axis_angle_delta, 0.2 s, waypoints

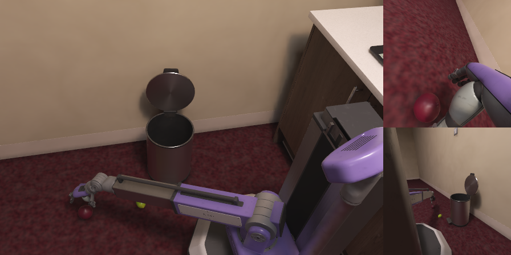R 744 -443 126, -1 0 -100, 91 -42 -1, 93, tips 15 -10 122, 21 103 119, 4 105 123, -13 105 119, -28 102 98. Camera 538 564 1714, -20 -65 -73, -97 23 6

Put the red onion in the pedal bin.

position: 0.1 0.0 -1.0; rotation: 0.30 -0.65 -0.69 0.7; thumb: 0.0 0.0 0.0
